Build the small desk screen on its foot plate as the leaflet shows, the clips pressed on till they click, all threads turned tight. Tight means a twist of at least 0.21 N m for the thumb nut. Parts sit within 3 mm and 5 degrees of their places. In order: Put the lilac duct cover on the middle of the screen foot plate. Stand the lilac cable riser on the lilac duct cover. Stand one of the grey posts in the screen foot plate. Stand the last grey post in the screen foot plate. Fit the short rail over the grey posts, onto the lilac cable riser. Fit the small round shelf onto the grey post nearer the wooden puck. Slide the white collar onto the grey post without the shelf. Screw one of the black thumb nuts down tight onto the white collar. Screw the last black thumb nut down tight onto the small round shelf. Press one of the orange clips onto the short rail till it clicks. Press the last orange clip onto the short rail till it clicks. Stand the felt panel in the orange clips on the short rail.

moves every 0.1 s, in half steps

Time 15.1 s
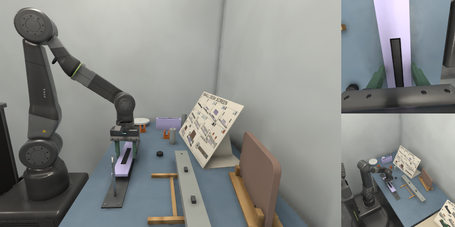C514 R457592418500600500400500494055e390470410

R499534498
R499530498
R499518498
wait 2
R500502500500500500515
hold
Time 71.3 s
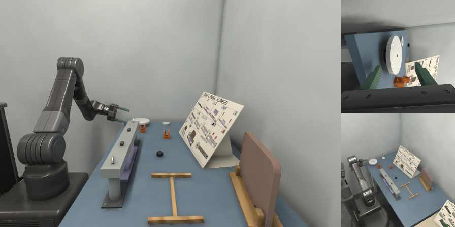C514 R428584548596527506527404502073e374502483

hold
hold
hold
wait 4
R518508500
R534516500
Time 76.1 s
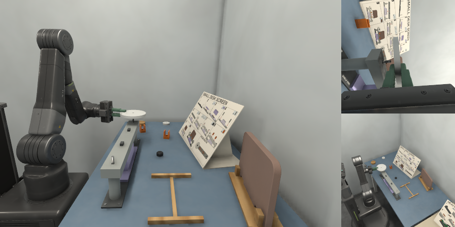C514 R444558473598501480501400500011e382476445

R501500497
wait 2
R499500498499500498500
R499504498
R501514497
R501520497
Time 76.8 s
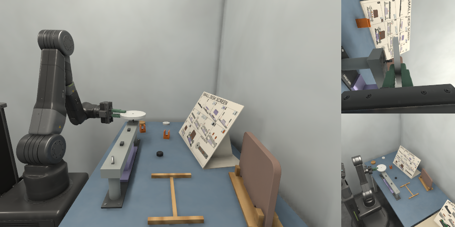C514 R444559473598500480500400500011e382477447

R500520500
R500514500
R501506497
hold
hold
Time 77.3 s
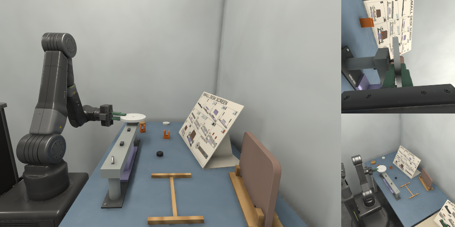C514 R444563473598500480500400500011e382479451

hold
R500508500
R499518498
R501522497
R501520497
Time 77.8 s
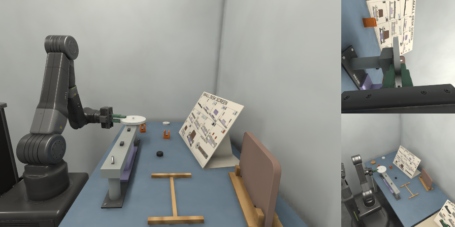C514 R444566473598500480500400500011e382481455

R501512497
hold
hold
R502498499
R500494500
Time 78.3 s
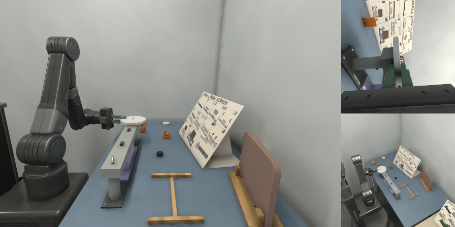C514 R444566473598499480499400501011e383482457

R500492500
R501496497
R501506497
R501510497
R499506498
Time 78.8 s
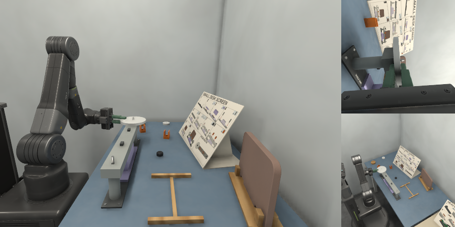C514 R444567473598500480500400500011e382481456

R501502497
hold
hold
R499500498500500500514
hold
hold
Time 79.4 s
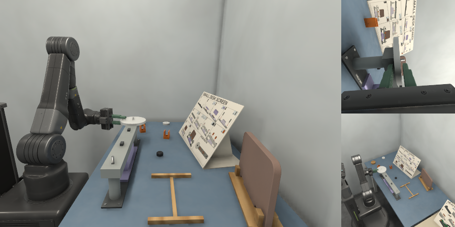C514 R444567473598500480500400500025e382482457

hold
hold
hold
R473500505
R446500512501502502503
R436500524499508507500
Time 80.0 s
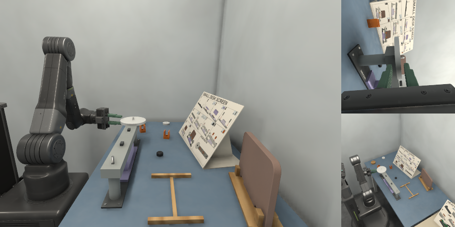C514 R436568475598501479501400500025e378482457

R448502534497518515507
R476506544493530526500
R502508551492538533505
R519510553496538540500
R521510554500534543505
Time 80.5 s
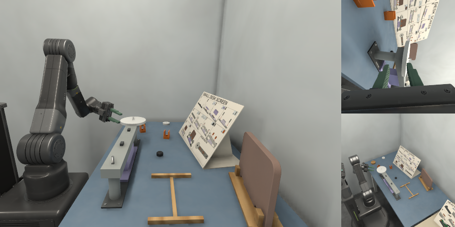C514 R433570488583526451530405501043e377484460

R525510557503530546500
R528512562506528546505
R536510565511522548500
R541510567514516549505
R549510569521512550500
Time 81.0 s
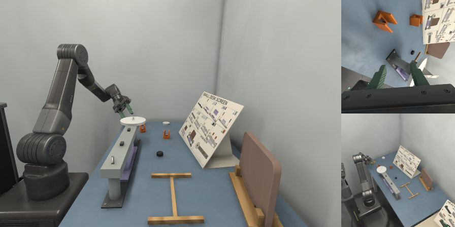C514 R442573506551561440567428484052e387488466

R556512574525508548504
R565508574528500546500
R571508576531496543505
R576506573534492536500
R580506571536490531504
